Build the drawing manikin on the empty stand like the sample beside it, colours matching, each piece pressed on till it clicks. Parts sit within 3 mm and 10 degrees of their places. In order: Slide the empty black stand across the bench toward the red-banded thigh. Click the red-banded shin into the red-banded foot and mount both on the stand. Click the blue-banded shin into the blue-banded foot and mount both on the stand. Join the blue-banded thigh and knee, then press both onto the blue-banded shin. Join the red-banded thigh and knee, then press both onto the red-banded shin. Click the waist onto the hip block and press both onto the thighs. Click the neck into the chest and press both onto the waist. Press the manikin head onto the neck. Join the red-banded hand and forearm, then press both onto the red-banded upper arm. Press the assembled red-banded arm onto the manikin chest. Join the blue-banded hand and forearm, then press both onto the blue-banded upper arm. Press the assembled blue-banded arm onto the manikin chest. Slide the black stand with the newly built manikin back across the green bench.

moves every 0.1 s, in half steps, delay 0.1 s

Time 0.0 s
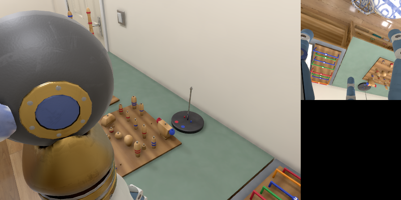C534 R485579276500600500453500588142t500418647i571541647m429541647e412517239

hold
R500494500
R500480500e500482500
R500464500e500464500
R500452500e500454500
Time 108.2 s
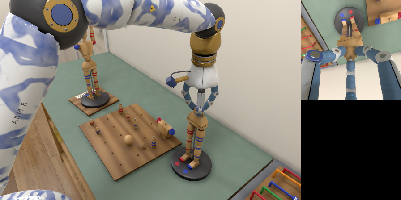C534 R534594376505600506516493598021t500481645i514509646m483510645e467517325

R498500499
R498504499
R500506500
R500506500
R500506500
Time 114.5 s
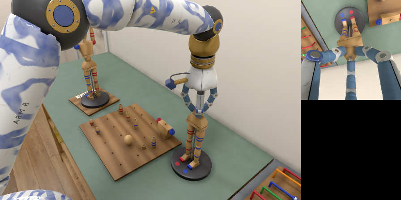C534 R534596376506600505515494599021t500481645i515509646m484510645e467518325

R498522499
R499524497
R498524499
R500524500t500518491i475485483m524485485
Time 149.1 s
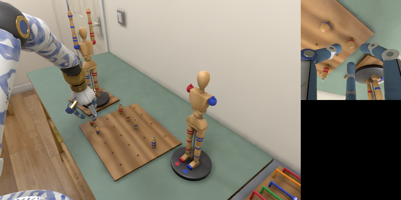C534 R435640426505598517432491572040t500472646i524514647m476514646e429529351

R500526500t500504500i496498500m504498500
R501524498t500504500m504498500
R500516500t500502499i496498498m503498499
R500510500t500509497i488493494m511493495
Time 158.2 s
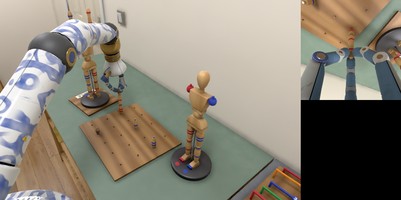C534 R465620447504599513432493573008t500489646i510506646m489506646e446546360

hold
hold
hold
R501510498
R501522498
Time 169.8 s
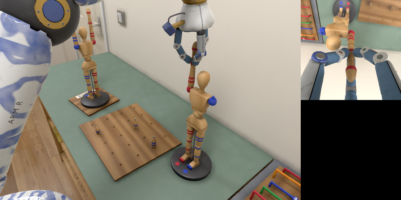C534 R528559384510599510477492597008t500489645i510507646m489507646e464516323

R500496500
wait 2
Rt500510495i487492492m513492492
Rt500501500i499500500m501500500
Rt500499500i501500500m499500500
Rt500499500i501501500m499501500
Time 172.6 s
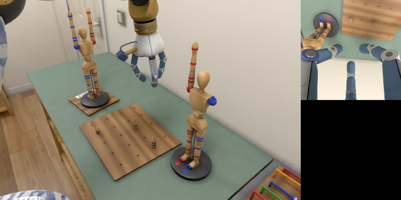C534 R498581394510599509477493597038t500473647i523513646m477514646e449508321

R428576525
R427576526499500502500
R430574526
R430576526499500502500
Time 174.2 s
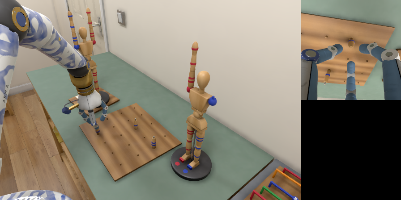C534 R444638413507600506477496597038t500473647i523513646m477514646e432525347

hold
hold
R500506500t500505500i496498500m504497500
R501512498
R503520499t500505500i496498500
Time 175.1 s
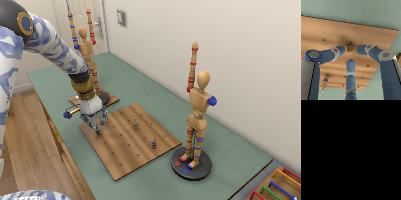C534 R444644414506600506477495597023t500480646i517510645m483510645e432527349

R501510498t500496502i505503503m495503503
Rt500496502
R500502500
R500500500
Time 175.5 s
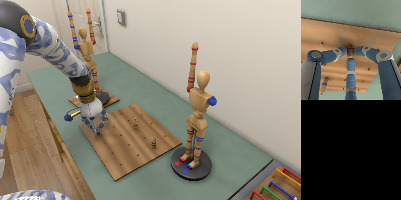C534 R444646413506600506477495597021t500481646i516509646m484509646e433529350

hold
Rt500503500i497499500m502499500
Rt500505500i495498500m504497500
Rt500505500m505497500
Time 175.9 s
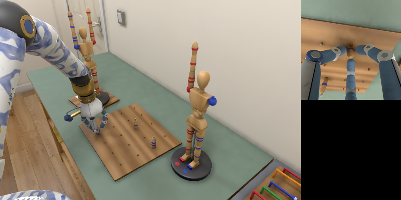C534 R444646413506600506477495597023t500481647i517510647m483510647e433529350

Rt500505500i495497500m505497500
Rt500505500i495497500m505497500
Rt500505500i495497500m505497500
Rt500501499i499499499m501500499
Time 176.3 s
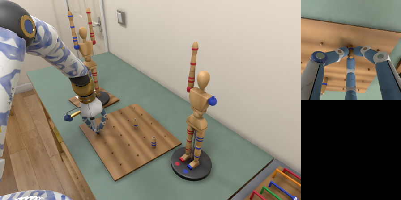C534 R444646413506600506477495597013t500486647i512508647m487507647e433529350

Rt500508495i489493493m511494493
Rt500516491i480488486m520489486
Rt500521488i474485480m526485481
R500496500
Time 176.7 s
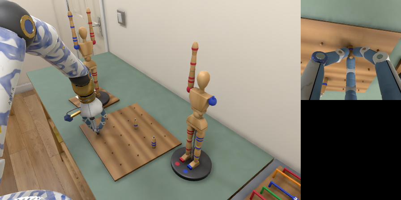C534 R444646413506600506477495597009t500488646i511506646m489506646e433529350

R500486500i475485481
R504476502t500514492i481489487m518490488
R521474503t500514493i482489489m517490489
R541476507i482489488
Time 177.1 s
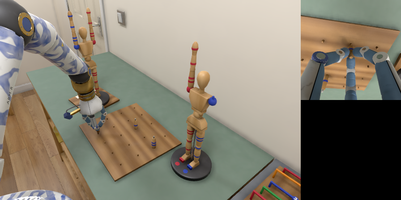C534 R445643414506600507477495597008t500488646i511506646m489506646e433527349

R565474512497500501500
R582470514
R592468516
R594468517
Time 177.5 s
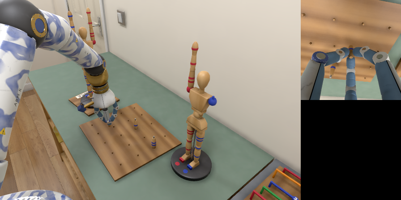C534 R459637416506600505477496597009t500488646i511506646m489506646e439527349

R594468517
R590470515500500500500
R573476511
R552484508
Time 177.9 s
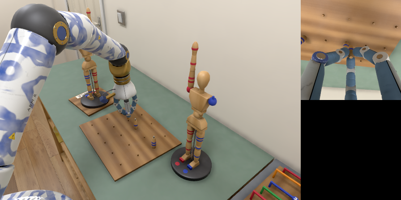C534 R476632420506600505477496597009t500488646i511506646m489506646e449530349

R526492506500500500500
hold
R500500500
hold
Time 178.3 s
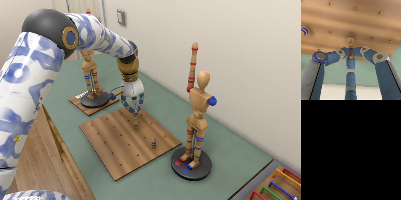C534 R483630421505600505477496597009t500488646i511506646m489506646e453533349

hold
R500504500
R500510500
R500514500
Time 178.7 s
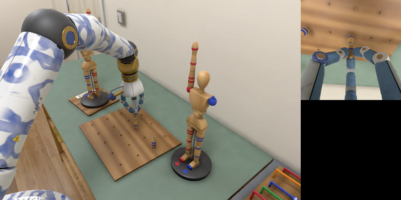C534 R483630421505600505477496597009t500488646i511506646m489506646e453532349

R498516499
R499512497
R500508500
R502506501
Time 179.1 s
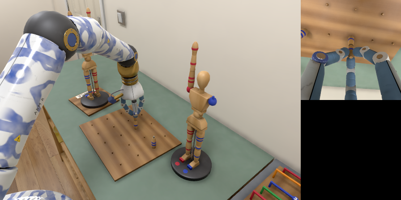C534 R483633421505600505477496597009t500488646i511506646m489506646e453534350

R500506500
hold
hold
hold
R500510500
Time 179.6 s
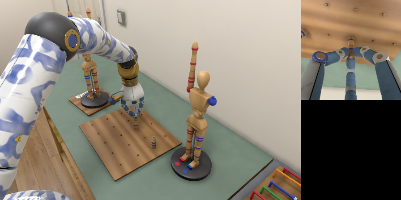C534 R483634421505600505477496597009t500488646i511506646m489506646e453534350

R500522500
R500526500t500515491i481488487m518489488
R501530498t500517490i478487485m522488485
Rt500519489i476486483m524486483
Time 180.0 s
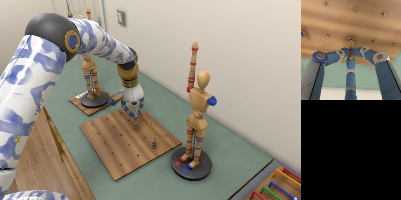C534 R483635421506600506477496597008t500488645i510507646m489506646e453535351

R499524497t500519489i475485482m525486482
R500510500
R500494500
R500486500
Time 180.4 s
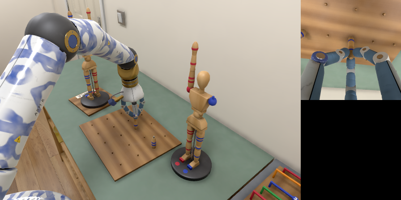C534 R483635421506600505477496597008t500489645i510507646m489506645e453535350

R500480500
R500480500t500514493i481489488m518490489
R500486500i482489488
hold
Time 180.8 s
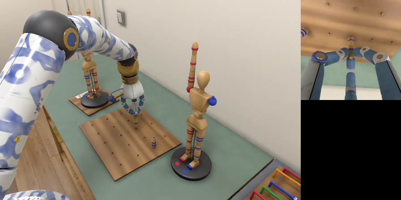C534 R483632421505600505477496597009t500488646i510507646m489506646e453533350

hold
hold
R513488482
R526476461
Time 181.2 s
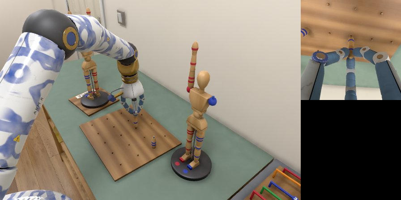C534 R483631420505600505477496597009t500488646i510507646m489506646e453533349

R542464438
R552456425
R558452417t500515492i481489488m519489488
R556452418
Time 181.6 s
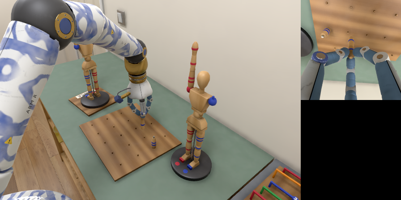C534 R492623407506600506477496597009t500488646i510507646m489506646e456525341

R547462432497500501500t500517490i478487485m522488485e507468459
R534474450t500519489i476486483m524487483e502480474
R519488474t500518490i478487484m522488485
R507496490t500514493i482489489m518490489
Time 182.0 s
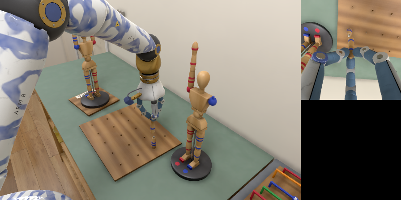C534 R501616394505600505477496597008t500488646i510507646m489506646e457517331

hold
Rt500514492i482489488
hold
hold
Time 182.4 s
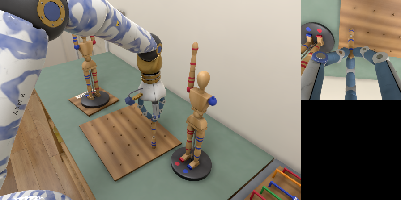C534 R501616394505600505477497597009t500488646i510507646m489506646e458517331

R500508500
R500516500
R500518500
R500514500
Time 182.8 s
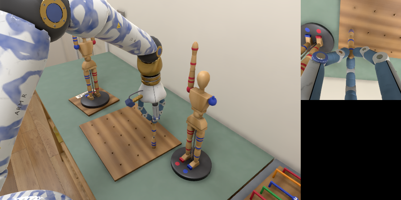C534 R502618394505600505477497597009t500488646i510507646m489506646e458518331

R500510500
R500508500
R500506500
R500506500
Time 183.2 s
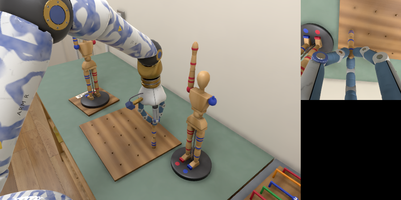C534 R502620394505600505477497597009t500488646i510507646m489506646e458518332

R500506500
R500506500
hold
hold
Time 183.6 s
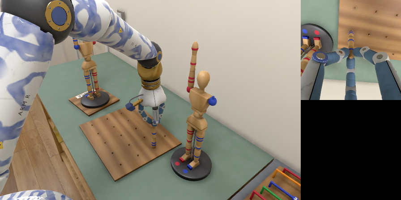C534 R502622394505600505477497597009t500488646i510507646m489506646e459519333

hold
R500510500
R500522500
R498526499t500515492i481488487m520489488
R500530500t500517491i479487485m522488485
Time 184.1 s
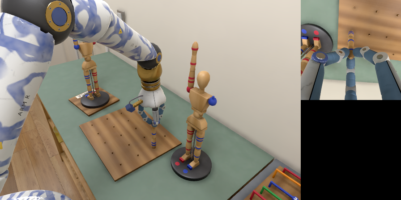C534 R501623394506600505477496597008t500488645i510507646m489506646e459519333

R500528500t500518489i477485483m524486483
R501526498t500519489i476485482m525486482
R500514500
R500502500
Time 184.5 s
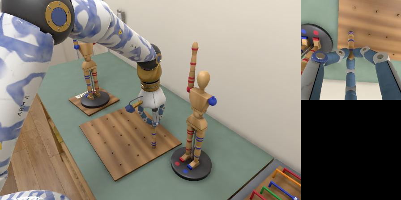C534 R501623394506600505477496597008t500489645i510507645m489506645e459519333

R500502500
R500502500
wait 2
Rt500510495i487492493m513493493
Rt500501500i499500500m501500500
Rt500499500i501500500m499500500
Rt500498500i501501500m499501500
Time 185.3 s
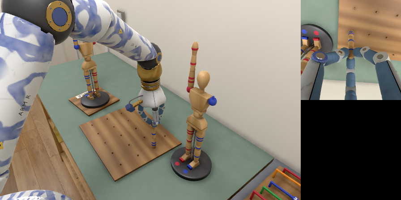C534 R501622394505600505477497597009t500488646i510507646m489506646e459519333

Rt500498499i501501499m499501499
Rt500498499i502501499m498501499
Rt500491500i508504500m492505500
Rt500490501i509504501m492505501
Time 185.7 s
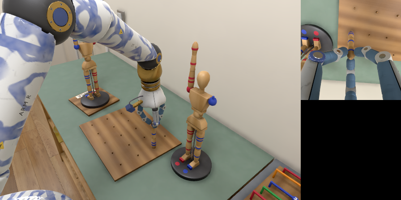C534 R501623394505600505477497597015t500485645i513509645m486508645e459519333

Rt500493501i507503501m494504501
hold
R500504500
R500510500
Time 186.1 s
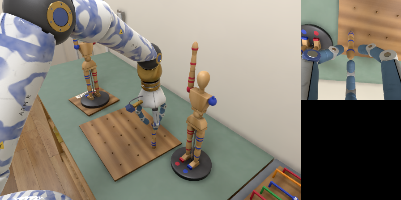C534 R501623394505600505477497597032t500476646i521512646m479512646e459519333

R501520498503504499500
R501528498505512494500
R499532497507516490500
R496532500510518489500
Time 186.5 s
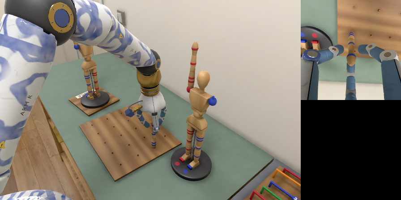C534 R502628394508599507482495598032t500476646i521512646m479512646e459520334

R498528499509514491500
R500518500
R501510498501502498500
hold
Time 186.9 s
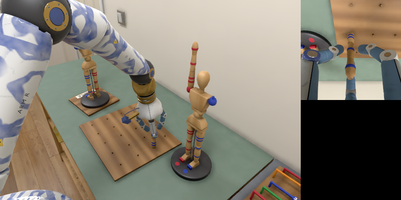C534 R501632394514599510489491599032t500476646i521512646m479512646e457520335

hold
hold
Rt500504500i496498500m504498500
hold
Rt500504500i496498500
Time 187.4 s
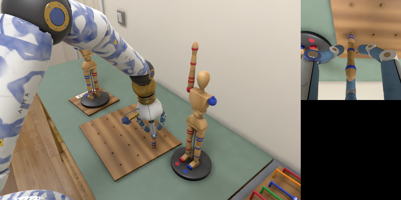C534 R501633394514598510489491599029t500478646i520511646m480511646e457520336

Rt500504500i496498500m504498500
Rt500504500i496498500m504498500
Rt500504500i496498500m504498500
Rt500504500i496497500m504498500
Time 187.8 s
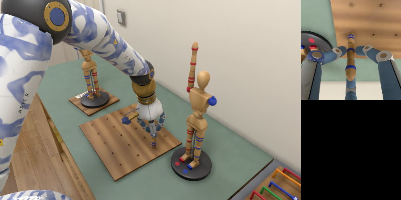C534 R501633394514598510489491599019t500483646i515509646m485509646e457520336

Rt500504500i496497500m504498500
Rt500504500i496497500m504498500
Rt500499500i499500500m502499500
Rt500507496i490494494m509494494
Rt500515492i481489487m519489487
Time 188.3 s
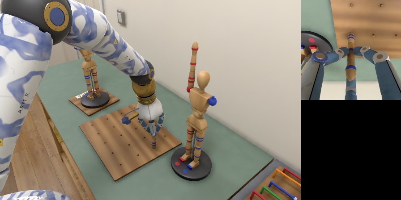C534 R501633394514598510489491599012t500486647i512507647m488507647e457520336

Rt500521488i474485481m525486481
Ri476486482
R500498500t500517490i479487485m521488485
R500494500t500516491i480487486m521489486
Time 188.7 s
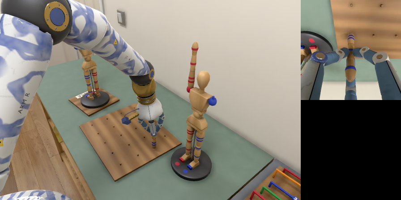C534 R501633394514599510489491599008t500488645i510507646m489506646e457520336

R500490500
R500484500t500513493i484489489m517491489
R500482500
R500486500
